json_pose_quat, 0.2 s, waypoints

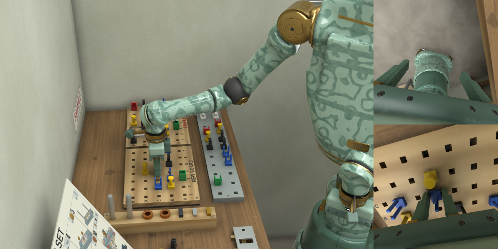R 292 -574 836, 0 0 -100, -81 -59 -1, 27. L 346 43 899, 0 0 -100, 0 -100 0, 110. Base. Camera 1315 165 1774, -73 -45 -52, -52 85 0
{"right": {"position": [0.292, -0.574, 0.836], "rotation": [0.003, -0.892, 0.452, 0.000], "gripper": 0.027}, "left": {"position": [0.346, 0.043, 0.899], "rotation": [0.000, -1.000, 0.000, 0.000], "gripper": 0.110}, "base": [0.000, 0.000, 0.000]}

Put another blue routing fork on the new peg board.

{"right": {"position": [0.292, -0.574, 0.842], "rotation": [0.000, -0.892, 0.452, 0.002]}, "left": {"position": [0.345, 0.043, 0.900]}, "base": [0.000, 0.000, 0.001]}
